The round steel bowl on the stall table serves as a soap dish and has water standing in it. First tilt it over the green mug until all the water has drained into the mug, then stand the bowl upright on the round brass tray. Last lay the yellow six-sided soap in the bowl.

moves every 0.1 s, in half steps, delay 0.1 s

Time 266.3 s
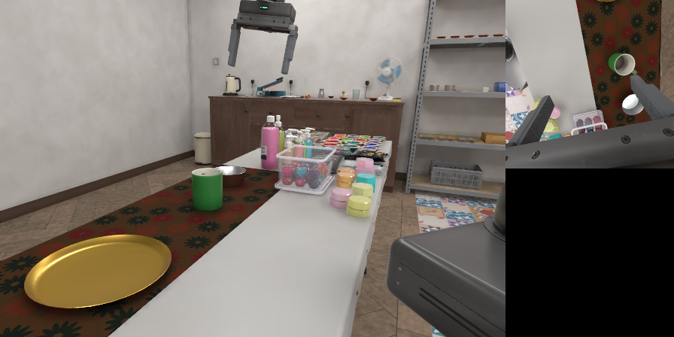C515 R503499437483598492407487534110e583410377

hold
R498508510499504502500
R495524524498512504500
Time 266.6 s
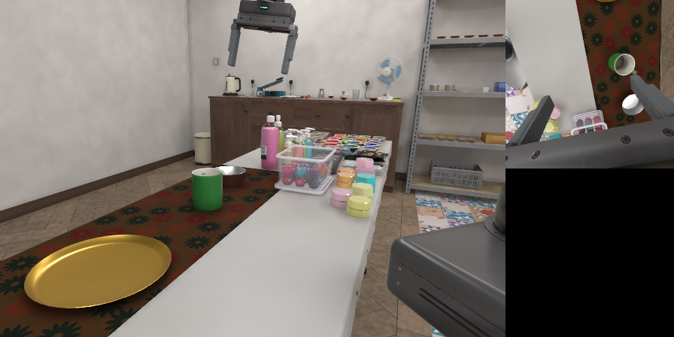C515 R503499437482598492407486535110e583411377

R493538539498522504500
R492546547498528505500
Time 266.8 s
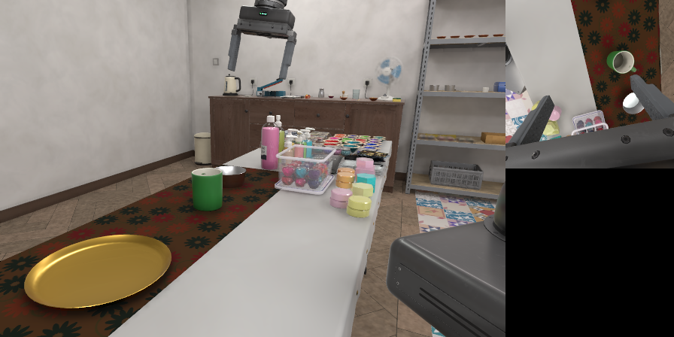C515 R503502440481598492409485540110e582411378

R489550552498532508500
R489550552498536510500
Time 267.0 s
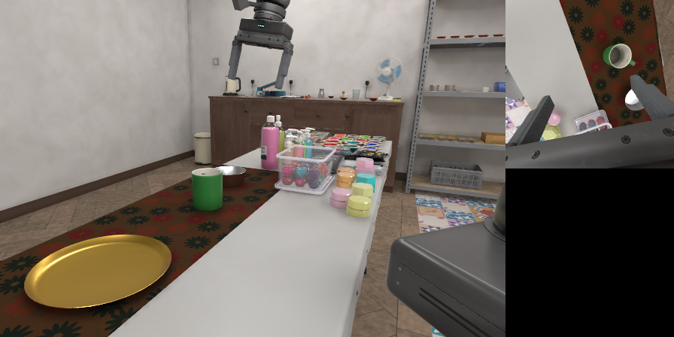C515 R502508446478597493415484550110e580413382

R491546549498536510500
R492544547498536508500
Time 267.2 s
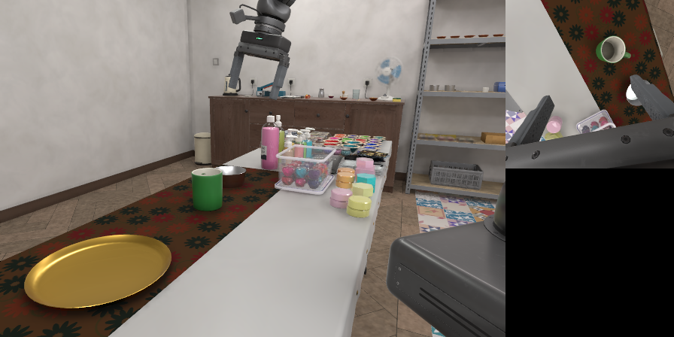C515 R500514453473596496425481564110e576415387

R490542546498536508500
R491542544498536510490
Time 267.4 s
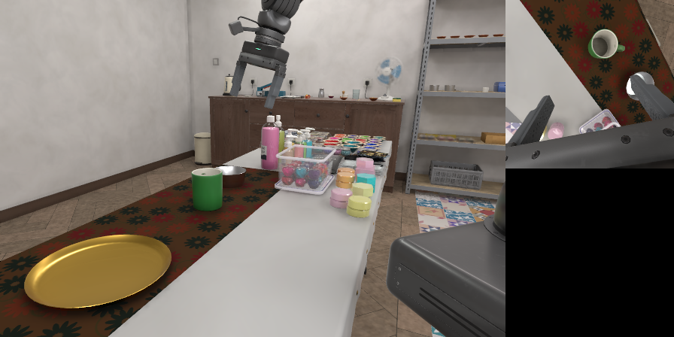C515 R499518456471596499433480571110e575416388

R492540542498536510500
R492540542497536507481
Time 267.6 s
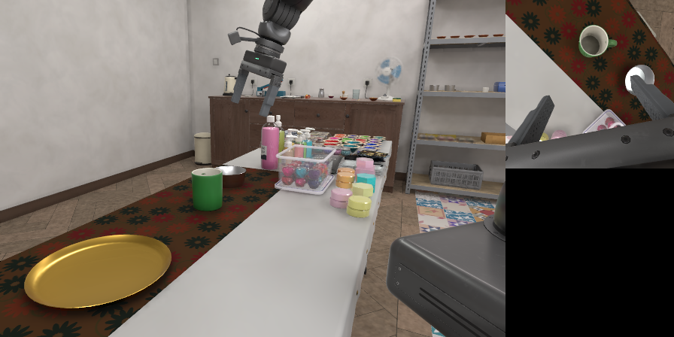C515 R498524462466594503447479582110e572419392

R492540542497536507500
R492540542498536510472
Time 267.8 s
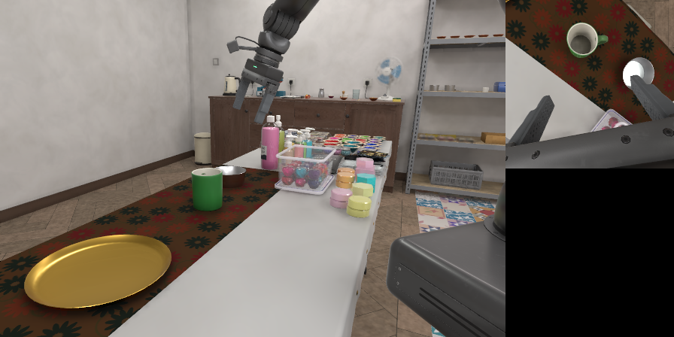C515 R497528467464593506459479589106e569421395

R492540542498536510500
R492542542498536508476
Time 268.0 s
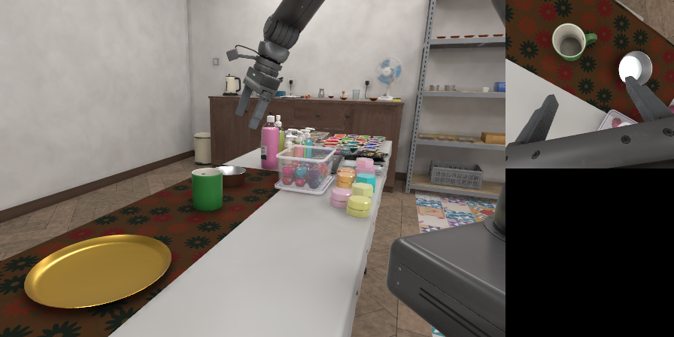C515 R496533471462592510472479594088e567423398

R491542540498536508500
R491544540498536508484
